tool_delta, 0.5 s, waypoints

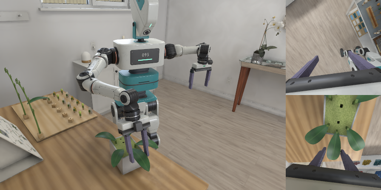R -3 573 594, 18 94 -29, 85 0 53, 62. L 404 496 1204, 0 100 0, -91 0 -41, 128. Base. Camera 713, 1 43 90, 100 -2 0

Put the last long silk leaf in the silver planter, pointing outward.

R525460448503501510504 L500500500 B500500500
